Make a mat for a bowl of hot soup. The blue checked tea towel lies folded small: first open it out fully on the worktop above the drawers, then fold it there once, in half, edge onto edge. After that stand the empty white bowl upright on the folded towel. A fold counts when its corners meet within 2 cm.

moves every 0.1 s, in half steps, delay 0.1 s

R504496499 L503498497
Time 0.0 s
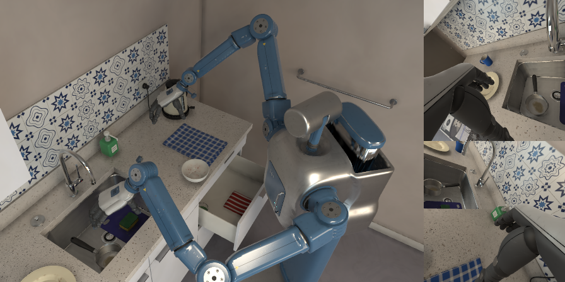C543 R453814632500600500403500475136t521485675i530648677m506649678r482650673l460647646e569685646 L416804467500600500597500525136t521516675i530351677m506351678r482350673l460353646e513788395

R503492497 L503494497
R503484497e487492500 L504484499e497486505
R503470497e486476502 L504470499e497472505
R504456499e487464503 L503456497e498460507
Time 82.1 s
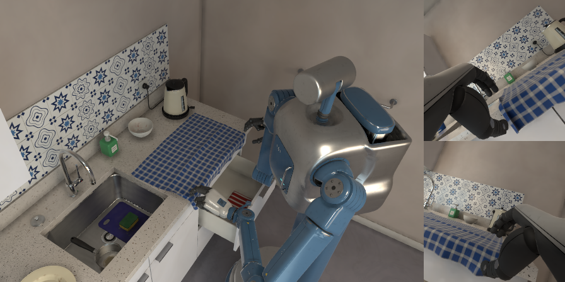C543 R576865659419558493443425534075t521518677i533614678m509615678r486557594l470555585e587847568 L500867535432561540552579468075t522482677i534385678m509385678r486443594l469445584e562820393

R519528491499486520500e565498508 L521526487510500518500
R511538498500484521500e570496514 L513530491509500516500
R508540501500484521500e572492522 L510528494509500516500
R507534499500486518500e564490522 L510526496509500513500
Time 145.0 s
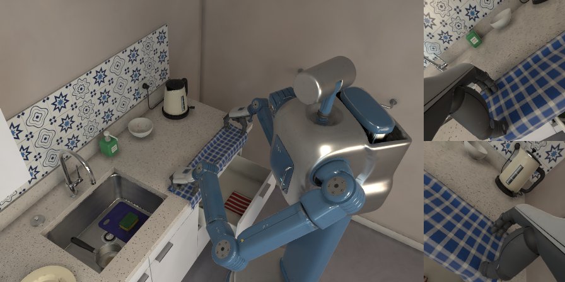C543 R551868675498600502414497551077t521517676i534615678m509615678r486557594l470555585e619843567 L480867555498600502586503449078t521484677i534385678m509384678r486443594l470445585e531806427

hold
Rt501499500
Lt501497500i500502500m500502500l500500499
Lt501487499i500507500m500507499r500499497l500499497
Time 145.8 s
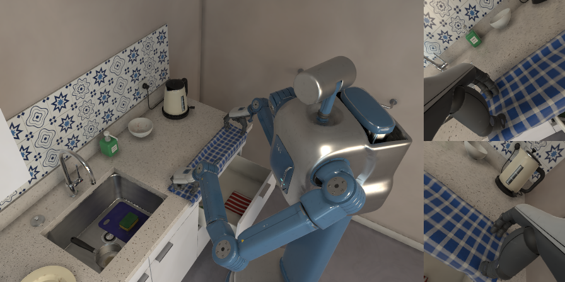C543 R551868675498600502414497551076t521517677i534615678m509615678r486557594l470555585e619843567 L480868555497600502586503449050t523465675i533394677m509394676r486443590l470444581e531806427

R504504499 Lt498523502
L503504497t499517501r500500501l500500501
Lt500511500m500499500
Lt500506500
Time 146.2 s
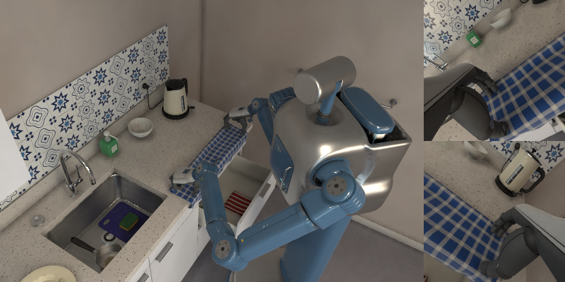C543 R551868675498600502414497551076t521517677i534615678m509615678r486557594l470555585e619843567 L480868555498600502586503449084t521489677i533384678m509385678r486443593l470444584e531806427

Lt500501500
Lt500498500
Rt501499499 Lt501496500
Lt501494500
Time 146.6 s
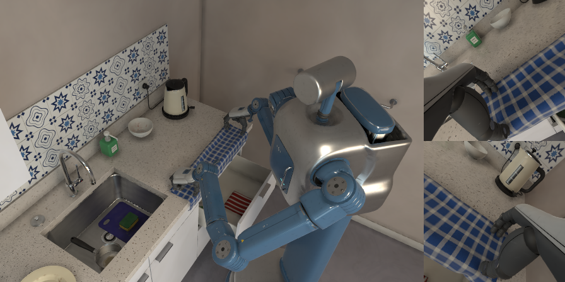C543 R551868675498600502414497551076t521517677i534615678m509615678r486557594l470555585e619843567 L480868555497600502586504449085t521491676i533384678m509385678r486443594l469444584e531806427

Lt501493500
Lt501492500
Lt501491501
Lt501491501
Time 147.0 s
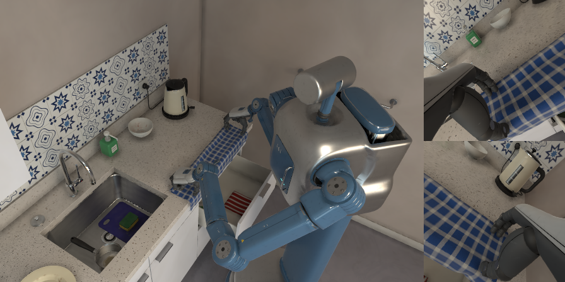C543 R551868675498600502414497550077t522517676i534615678m509615678r486557594l470555585e619843567 L480868555498600502586503449082t521488676i533384678m509385678r486443594l469444584e531806427

Lt501491501
Rt500500501 Lt501491500
Lt501491500
hold
Lt501490499
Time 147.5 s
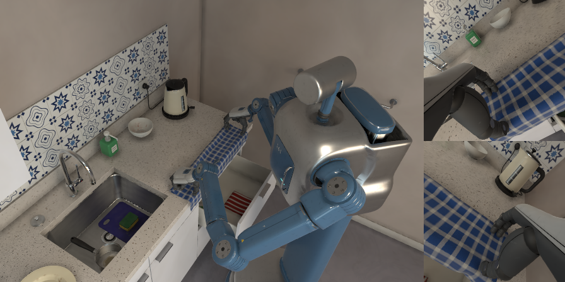C543 R551868675498600502414497550076t521518677i534615678m509615678r486557594l470555585e619843567 L481868555498600502586503449080t521485677i533384678m509385678r486443594l469444584e531806427

hold
Lt501490499
hold
Lt501489500
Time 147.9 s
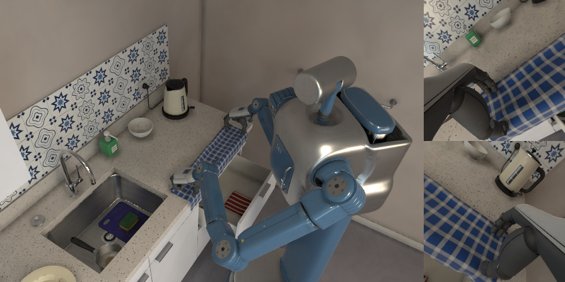C543 R551868675498600502414497551076t521518677i534615678m509615678r486557594l470555585e619843567 L481868555498600502586503449079t521484676i533384678m509385678r486443594l469444584e531806427

hold
Rt500499500
hold
Lt501489499
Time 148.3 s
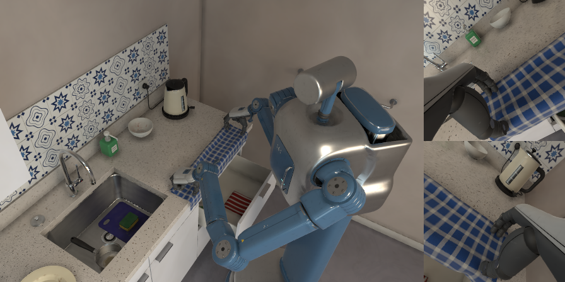C543 R551868675498600502414497551076t521518677i534615678m509615678r486557594l470555585e619843567 L481868555498600502586503449078t521484677i533384678m509385678r486443594l469444584e531806427

Lt501488499
hold
hold
hold
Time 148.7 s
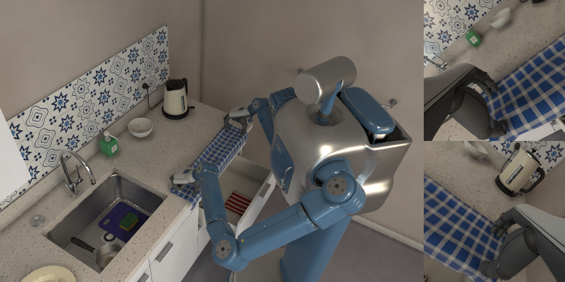C543 R551868675498600502414497551076t521517677i534615678m509615678r486557594l470555585e619843567 L480867555498600502586503449071t522477676i533384678m509385678r486443594l469444584e530805427

hold
Lt500499500
Lt500501501
Lt500503501
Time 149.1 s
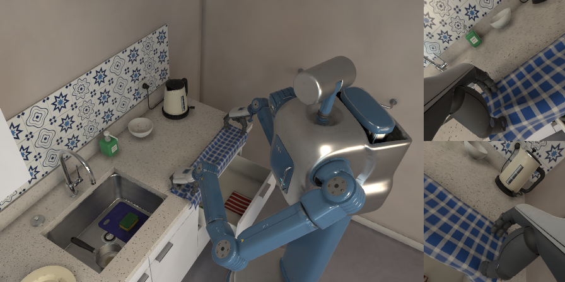C543 R551868675498600502414497551077t521517677i534615678m509615678r486557594l470555585e619843567 L480867555498600502586503449069t522475676i533384678m509385678r486443594l469444584e530806427

Lt500504501
Lt500506501
R503504497499502498500 L503504497497500500500t500507501
R502504499496502495500 L502502499496500495500t500508501
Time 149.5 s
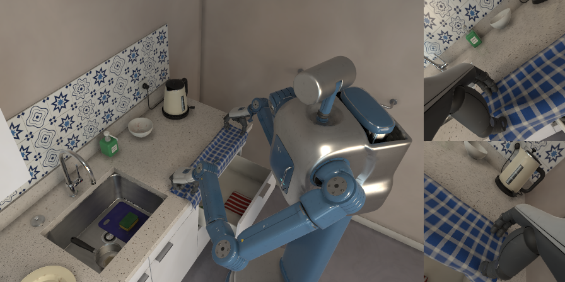C543 R551868675498600502414498551076t521517677i534615678m509615678r486557594l470555585e619843567 L480867555498600502586503449070t522476677i533384678m509385678r486443594l469444584e530805428

R497500503493500492500 L497500503493500492500t500507500
R494498505494500490500 L493498504492500491500t500506500
R488500508i500501501 L485498507493500492500t500502499
R482502510497500497500 L478502511t500499500
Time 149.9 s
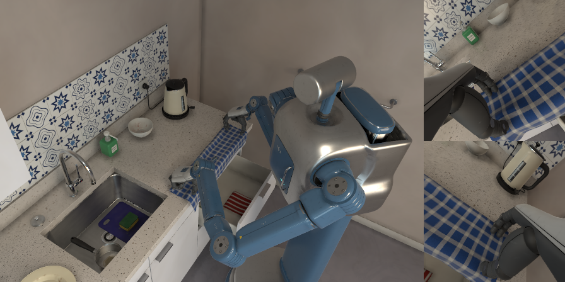C543 R550868676504600498414505551076t521517677i534614677m509614677r486557594l470555585e618843573 L479867556504600497586495449078t521485677i533386678m509385678r486443594l469444584e528803432

R473504515i500503501m500502501 L469504516i501498501
R465504520t500501500i500504500 L462504520m500498501
R460504524i500505500 L456504525t500499500i501497501
R457504527 L453504528i500496501
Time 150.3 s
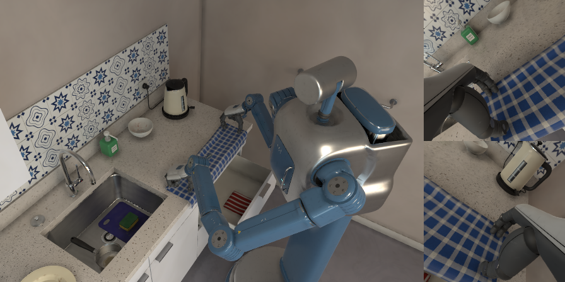C543 R544868679504600497414505551076t521517677i533613678m509615678r486557594l470555585e613844579 L472867560504600497586495449076t522483677i534387678m509385678r486443594l469444584e526801439

R457504527i501504500 L453504528i500495501
R457504524i501504500 L451504526i500495500m501498500
R457504524m499503501 L454506526
R460504524 L456504525i501495500m500498500
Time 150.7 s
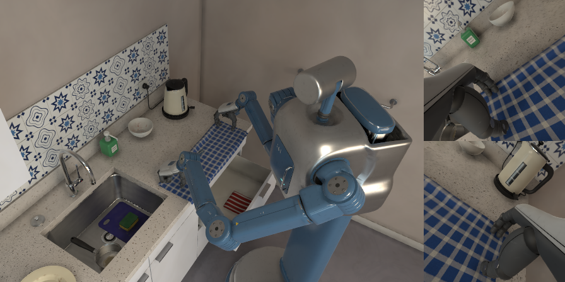C543 R533868686504600497414505551076t521517677i534616678m509615678r486557594l470555585e607844586 L460867567505600497586494449076t522483677i533386678m509384678r486443594l469444584e523797448

R463504521 L459504523
R466504519 L462504520i500495500
R472504516 L469502516i500495500
R479502513 L476502512
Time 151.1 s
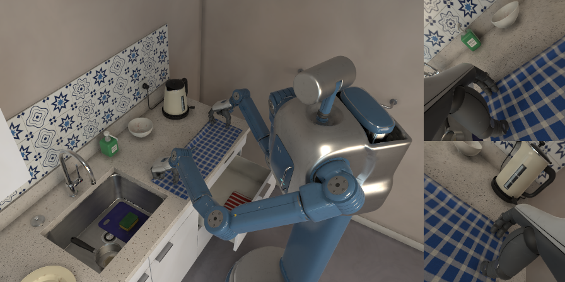C543 R526868690504600497414505551076t521518677i534616678m508615678r486557594l470555585e602843592 L453867571505600497586494449077t522483677i534384678m509384678r486443594l469444584e522794456

R487502506 L485502507
R494502502i500502501 L493502504
Rm501503502 Li500498500
Lm500500501
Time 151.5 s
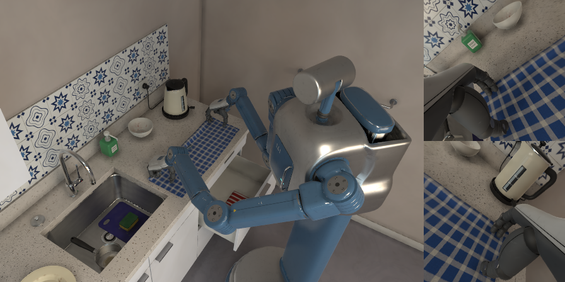C543 R524868692504600497414505551077t521518677i534617679m509616678r486557594l470555585e600843593 L449867573504600497586495449078t522483677i534383678m509383678r486443594l469444584e522794459

R502504499m501503501
Li500499501
R502504499i501500500 Li500500501
Li500501500
R502498499i500500499m500502500 L503498497
R502488499t500499500m500503500 L503488497
R498472494t500495500i500504499m500506500 L503470495500500500500i500501500
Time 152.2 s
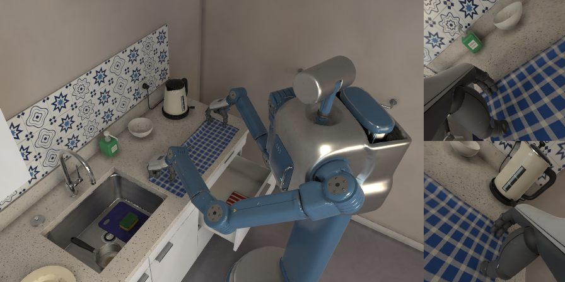C543 R523867692504600497414505551078t521518677i534617678m509617678r486557594l470555585e600843593 L449867573504600497586495449078t522483677i534383678m509384679r486443594l469444584e522793458

R491452487500496500500t500492500i500507500m500508500 L505450490501500502500i500501500m500501499e483476483
R475442471500490500500t500490500i500509500m500508499 L510442478503500503500e471460464
R456440456500486500500t500489500i500510501m500508500 L514440467505500506500i500501500e475466447
R440444443500482500500t500489500i500510500m500509500 L517444459507500508500e486484438
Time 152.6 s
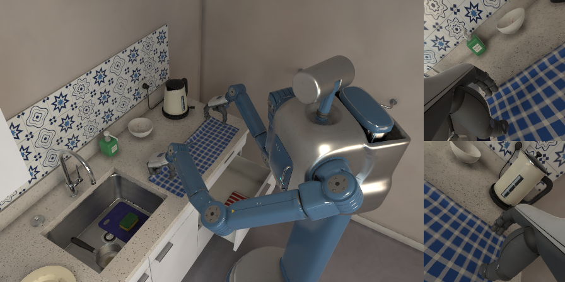C543 R518856686505600498411505546098t521507677i534627678m509627678r486557594l470555585e598842596 L451855570501600499586499449077t522483677i534384678m509385678r486443594l469444584e517788449

R434446438498480501500t500489500i500511500m500510500 L520446453505500509500
R429446437498478501500t500489500i500510500m500511500 L519446452506500510500
R429446437498478501500t500489499i500509500m500511499e453494522 L520446453508502509500
R428452441497478503500t500489499i499506501m500511500e447492522 L522448449507502508500
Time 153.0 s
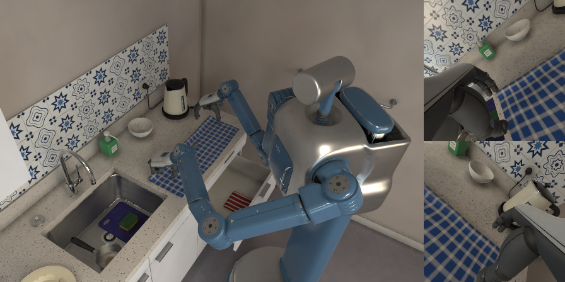C543 R502845673505600499405505532127t521492677i534641678m509641678r486557594l470555585e591842600 L454844560492600504586509449077t522483677i534384678m509385678r486443594l469444584e517788433

R421458449497478503500t501492499i499507499m500508500e443490526 L524452445505500509500
R412468462498478504500i500506499e437486531 L527458437505500509500
R404478475498480504500e429484535 L531466429505500509500
R398484485500480503500t500499500e426480537 L531470423505500509500
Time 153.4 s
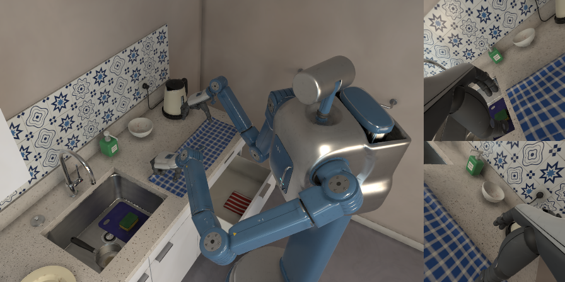C543 R486839665504600499402504518136t522485675i534649677m509648678r486557594l470555585e578839606 L458835549485599508585517450077t522483677i534384678m509385678r486443594l469444584e520788417

R396486490500480503500e425476536 L531472420505500509500
R394488491500482503500e424472531 L531470420507500508500
R394488491500482506500 L531470420507500508500e543514421
R393488489500482506500 L531470420505502509500e548514424
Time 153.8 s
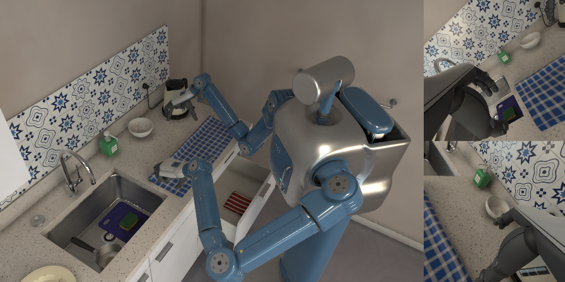C543 R463837663505600499400505503136t522484675i534648677m509649678r486557594l470555585e563833614 L463829533478597513583526451077t522483677i534384678m509385678r486443594l469444584e528790398

R393488489500482506500 L534474420505502509500e548506421
R394488491502482506500 L531472420505500509500e547494420
R394490491502480506500 L533474419505500509500e550492423
R397490491501482507500 L531472423505500509500e552490423
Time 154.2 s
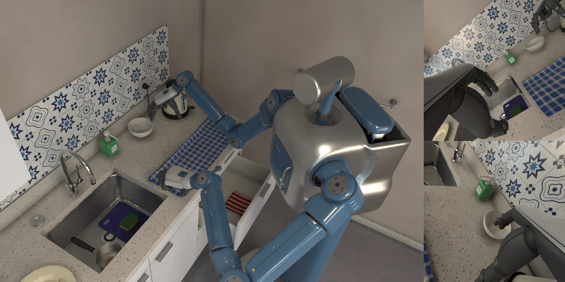C543 R440835661504600499401504489136t522484675i534648677m509649678r486557594l470555585e546825620 L469823517470594517581535452077t522483677i534384678m509385678r486443594l469444584e540791380

R401490493500484506500 L531474426507500508500e553488427
R420490493501486507500 L524476439505500506500
R445490495502490506500 L517484456501500504500
R470494496 L513492475500500503500
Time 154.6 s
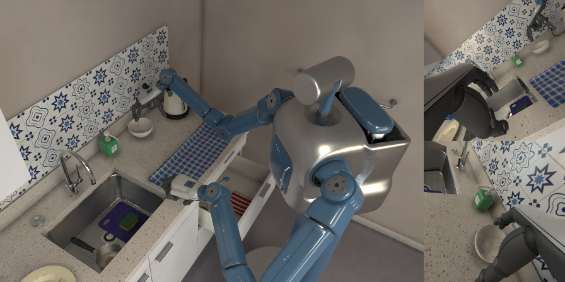C543 R419834659503600500403503476136t522484675i534648677m509649678r486557594l470555585e533816623 L474817502464591521578542454077t522483677i534384678m509385678r486443594l469444584e550789367

L506496489
hold
R503498500500500503500
hold
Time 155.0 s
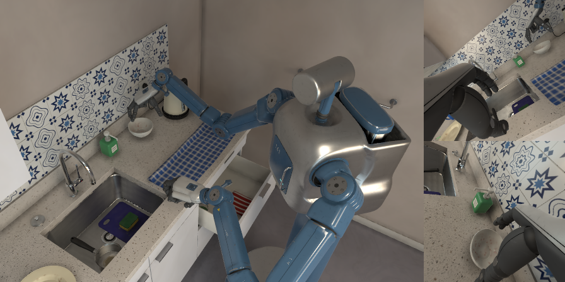C543 R418833660501600500403501476136t522484675i534648677m509649678r486557594l470555585e533816622 L475817501464591521578542454077t522483677i534384678m509385678r486443594l469444584e551789366

hold
R503496497
hold
R505496496 L503500497
hold
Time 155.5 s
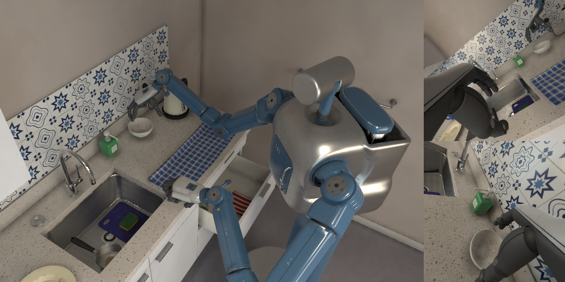C543 R418833659501600500403501476136t522484675i534648677m509649678r486557594l470555585e533816622 L475817501464591521578542454077t522483677i534384678m509385678r486443594l469444584e551789366

R503498497
hold
hold
Ri500502499
Rt500495498i499509496m499504498r500500502
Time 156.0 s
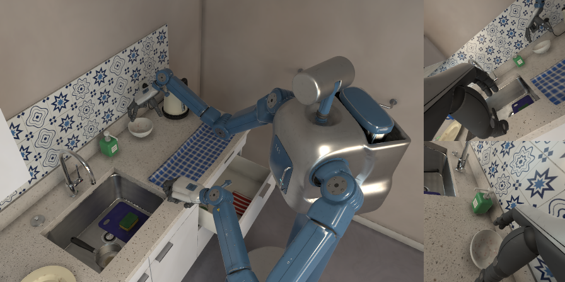C543 R418834659501600500403501476136t522484675i534647678m509649678r486557594l470555585e533816622 L475818501464591521578542454077t522483677i534384678m509385678r486443594l469444584e551789366

Rt499482491i498522487m499515491r499504520l501499510
Rt499472483i497531479m497527481r495539557l498513544
Rt498472479i497529473m497526478r494598557l491565562
Rt500481482i498518481m498522479r497612529l484616527
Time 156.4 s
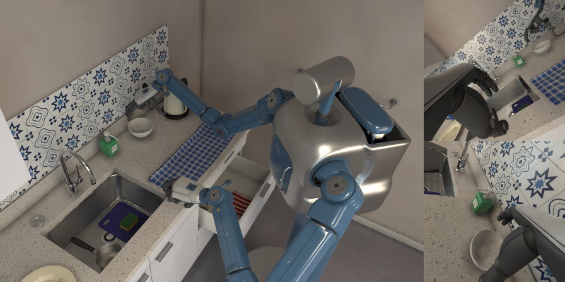C543 R418834659501600500403501476136t521457659i530675658m507673661r481595652l468570632e533816622 L475818501464591521578542454077t522483677i534384678m509385678r486443594l469444584e551789366

Ri499509489r501587493l485605490
Rl495556471
Ri500501499r501516491l501515484
R500500500t500502502i500498503m500498503r500502501l506495505
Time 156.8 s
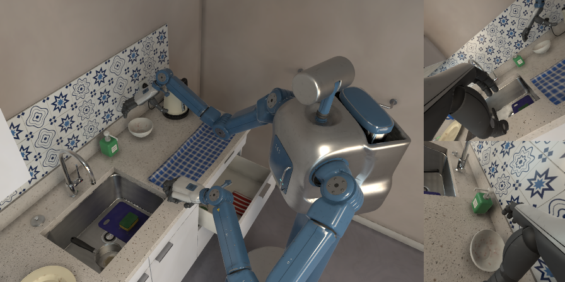C543 R418834659501600500403501476136t521448650i530684647m506685648r482682645l456674623e533816622 L475818501464591521578542454077t522483677i534384678m509385678r486443594l469444584e551789366

R484518509t501507505i500494507m500494507r500495506l504490510
R468540517t501509509i500491510m500491510r500490510l502493507
R461558523500500503500t500511510i500490510m500489510r500489511l501496504
R463566521t500511509i500489510m500489510r500489510l500499501
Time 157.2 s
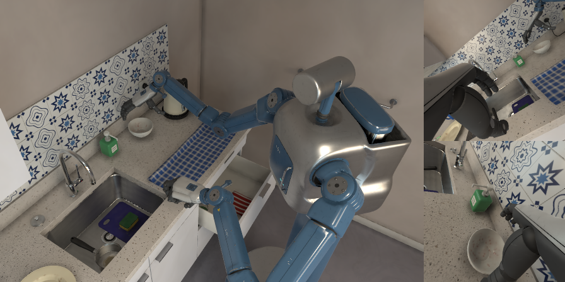C543 R412842663501600499403501475136t521457658i529676657m506676658r482675654l460663634e529813623 L475817501464591521578542454077t522483677i534384678m509385678r486443594l469444584e551789366

R479562513t500510506i500489509m500489509r500494506
R495556504t500508505i500494505m500495504r500495504
R504554499t500504503r500497503
R506554498t500502501i500494502m500497500e501510483
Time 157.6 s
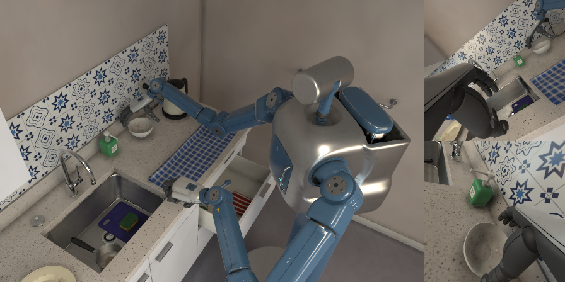C543 R408855665501600499403501475136t521469666i529666665m506667666r482667662l460662635e529814622 L475818501464591521578542454077t522483677i534384678m509385678r486443594l469444584e551789366

R503546497t500491495i501498501m500499501
R502546496t500495496m500498502
R500538497t500501500i500501500
Rt501504502
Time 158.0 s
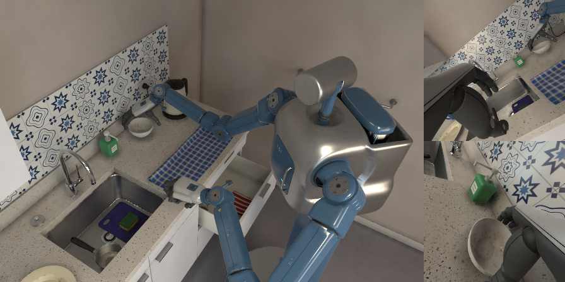C543 R409860665493600502403494476136t520465663i530664666m506665667r482666663l460668630e532817619 L476817500464591521578542454077t522483677i534384678m509385678r486443594l469444584e551789366

Rt501505502 L497500503
R499522496t501518507i500489505m500494502
Rt501522508i500487505m500492503r500494504l499489510
Rt500511504i500493503m500495502r500493504
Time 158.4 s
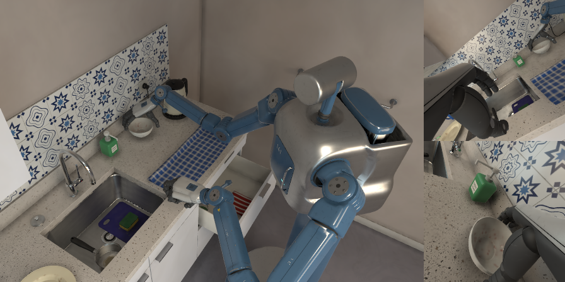C543 R408861665491600502403492476136t522482670i530657670m506660669r482665664l461667630e533818618 L475817501464591521578542454077t522483677i534384678m509385678r486443594l469444584e551789366

R499520496t500504501i500496502m500498501r500493504l499488510
Rt500501500m500499501l499488510
Rt500503501i500497502m500498501r500498502l499488510
Rt500504501i500496502m500497502r500498502l499487510
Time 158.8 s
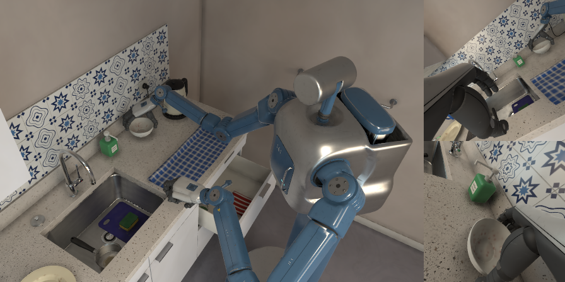C543 R408860665491600503403492476136t522485671i530654672m506657671r482658668l461666632e533818618 L475817501464591521578542454077t522483677i534384678m509385678r486443594l469444584e551789366

Rt500505502i500496502m500497502r500497502l499486511 L500498500
Ri500495502m500497502l499486511
Rt500506502m500497502r500497501l499485512
R502522496t500507502i500494503r500497502
R502514496493498477500t500508502i500493503m500498501l499484512
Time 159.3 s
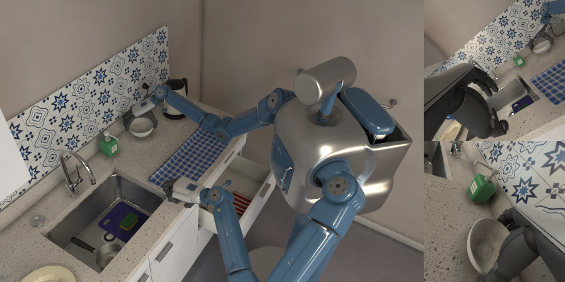C543 R408860665491600503403492476136t521486673i530653673m506653674r483654670l461665633e533818619 L475817501464591521578542454077t522483677i534384678m509385678r486443594l469444584e551789366

R503504495493500474500t500509502m500498501r500498502
R506488492491500471500i499492503m500497501r500498501l499485512
R514474488489500469500t500509502r500498501
R535470480491500474500i499491503m499498501l501486510
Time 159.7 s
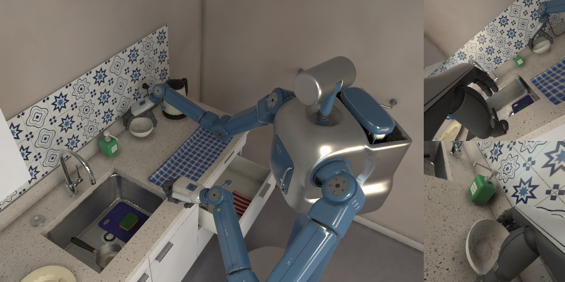C543 R408856664500600500403500475136t521488673i530652674m506650675r483651672l459658638e529814621 L475818501464591521578542454077t522483677i534384678m509385678r486443594l469444584e551789366

R562472470493500480500t500508502r500498500l501489507
R582470463t501509502i500490503m500499501 L507496496
R595474457i500489504m500498501l499500500e555542484
R600482453t501509502r499499500e560546477
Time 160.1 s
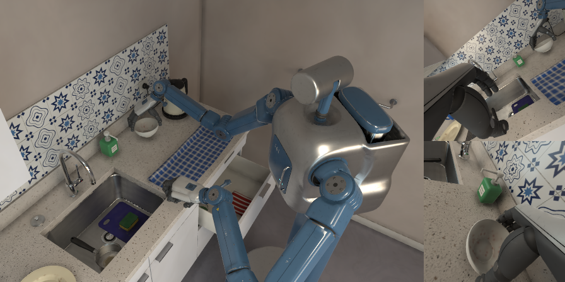C543 R422853659507600499403506475136t521488674i530653674m506649676r483649672l462643648e540822619 L475817501464591521578542453077t522483677i534384678m509385678r486443594l469444584e552789366

R598486455t500510502m500498501e563540478
R597488456e564536479
R597488456t500514504i499487505m500497502r500498500l499501500e564534479
R600488456r500497500e565532478
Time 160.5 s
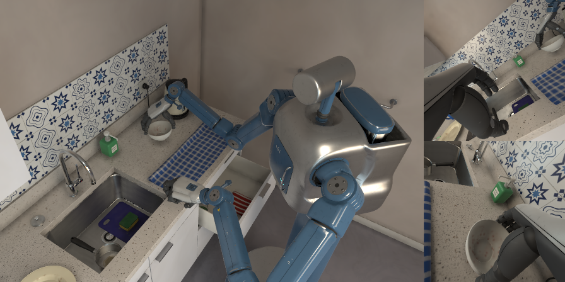C543 R443851649507600498403506476136t521487674i530652675m506648677r482648672l461644647e557832613 L475817501464591521578542454077t522483677i534384678m509385678r486443594l469444584e551789366

R601488455e567528477
R601486455e566524475
R600486456e564522473
R600488456e566520472
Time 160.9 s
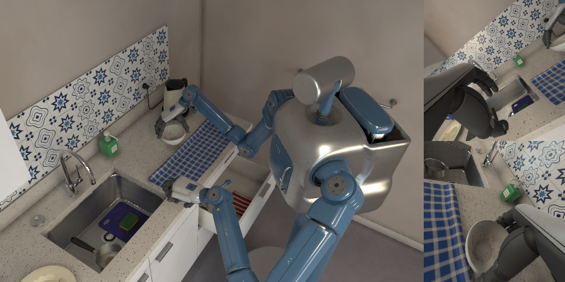C543 R463849640507600498403506476136t521486674i530653675m506647678r482646672l460645647e574839606 L475817501464591521578542453077t522483677i534384678m509385678r486443594l469444584e551789366

R600490456e566516469
R598490458e568514468
R594492459e568508475
R576502466e582496503
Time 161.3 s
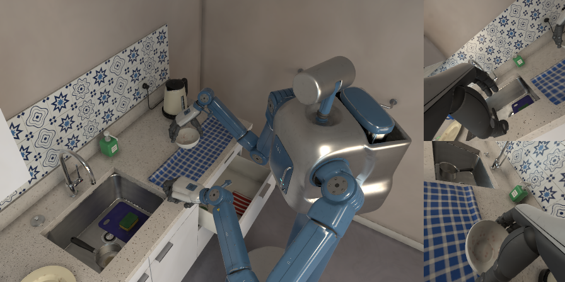C543 R486848630507600498403507476136t521486675i530654675m506647678r482646672l460645647e591842598 L475818501464591521578542454077t522483677i534384678m509385678r486443594l469444584e551789366

R557514474e587484530
R535528486497498497500t502516503i499485504m500498500l500499501e571480536
R518536493e541488517
R506530498e523492509
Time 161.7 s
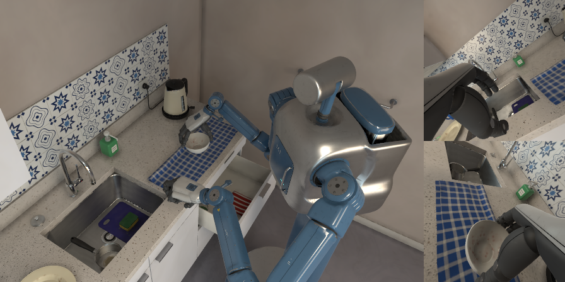C543 R494852627509600498404508475136t521486674i530653675m505647678r482646672l460645647e607839602 L475817501464591521578542454077t522483677i534384678m509385678r486443594l469444584e551789366

R505522496e519492513
R503510497500500500500e519490518
R506504498e514490519
Rt499513503i499488504m500499500e508494512
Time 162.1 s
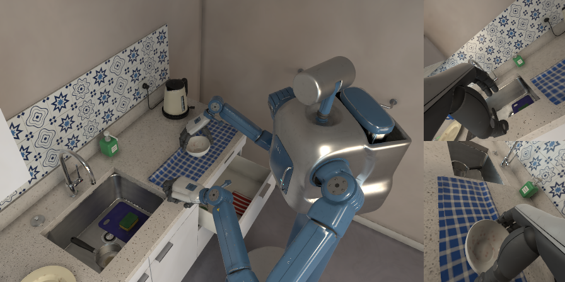C543 R494857626509600497404508475136t522486674i530653675m505647678r482646672l460642649e611837606 L475817501464591521578542454077t522483677i534384678m509385678r486443594l469444584e551789366

R504504502t499508502i499490504m500501500
Rt499504501i499491503m500502500
Rt499502501i499492503
R502496499500500500500t499500500i499493502
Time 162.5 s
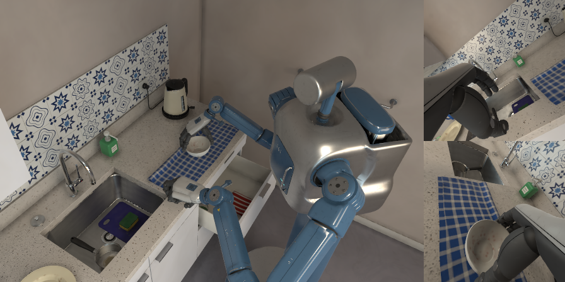C543 R494857626508600497404507474136t522485674i531653675m505648678r482646672l460642649e611837606 L475818501464591521578542454077t522483677i534384678m509385678r486443594l469444584e551789366

hold
Rt500503501i499495502
hold
hold
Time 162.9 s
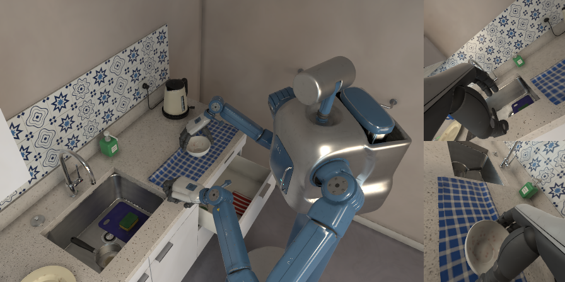C543 R494857627508600497404507474136t521482674i530653675m505649678r482646672l460642649e612837606 L475818501464591521578542453077t522483677i534384678m509385678r486443594l469444584e551789366

hold
hold
R502496499
hold
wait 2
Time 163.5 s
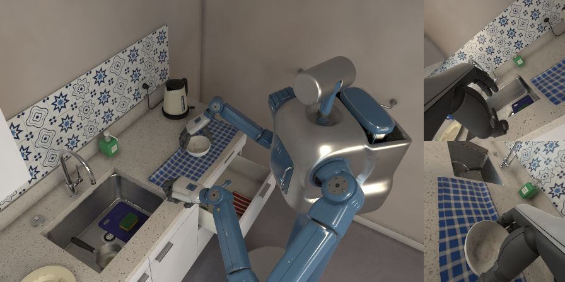C543 R494857626508600497404507474136t521481674i530653675m505649678r482646672l460642649e611837606 L475817501464591521578542454077t522483677i534384678m509385678r486443594l469444584e551789366

R504498499t500503501i500497501
Rt500501500i500499500l500501500
Rt500499500i500501500r500501500
R502498499m500501499
Rt500500501i500503498m500502499r500502500l500501500
